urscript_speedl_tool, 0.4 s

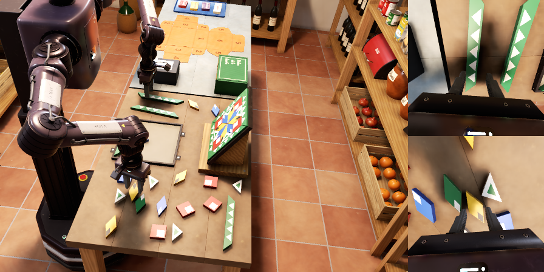R -169 1042 857, 0 100 0, -93 0 37, 40. L -176 1029 1407, 0 100 0, -20 0 -98, 43. Base. Camera 1073, 5 67 74, 100 -7 0

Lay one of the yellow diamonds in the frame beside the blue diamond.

speedl(in_tool([0.001, -0.002, 0.023, 0.00, -0.01, 0.00]), a=5) # right
rq_move(192) # right
speedl(in_tool([0.001, 0.000, 0.001, 0.00, 0.00, 0.00]), a=5) # left
rq_move(155) # left
set_base([0.000, 0.000, 0.000])
